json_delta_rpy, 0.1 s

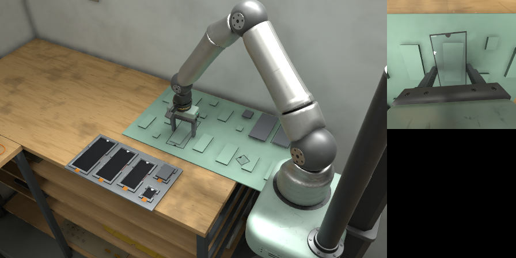R 522 -138 22, 0 0 -100, 100 8 0, 73. Base. Camera -19 728 990, 36 -63 -69, -87 -49 -1

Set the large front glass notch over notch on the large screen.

{"arm": {"position": {"x": 0.7, "y": 0.3, "z": 3.9}, "grip": 0.63}}
